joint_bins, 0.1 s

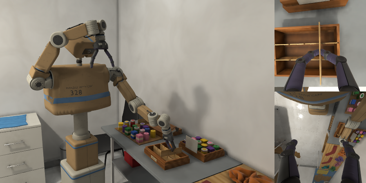R joints 161 -19 -124 51 59 105 -155, 238 57 649, 14 0 -99, 0 100 0, 126, tips 0 -74 146, 0 74 147. L joints 42 10 -17 45 28 -85 149, 497 426 89, 1 35 -93, 99 -16 -5, 0, tips 0 6 145, 0 -7 146. Torso joints 619. Base. Camera 1473 -618 781, -78 59 -21, 61 80 1

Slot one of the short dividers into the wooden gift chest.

128 128 128 128 128 128 128 255 128 128 128 128 128 128 127 127 125 127 130 130 130 0 128 128 128 128 128 128 128 128 128 128
